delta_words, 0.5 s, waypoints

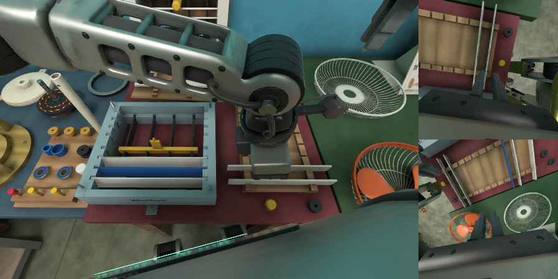R 267 166 302, -1 100 -1, 16 1 99, 13. L 108 326 149, 23 97 -2, -8 0 -100, 18. Base. Head -13 57. Camera 438, 0 84 54, 100 0 0

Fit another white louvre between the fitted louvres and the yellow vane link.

R right 6 up 2 away 2 tipaway 0 L right 28 down 43 away 2 ccw 4 tipright 1
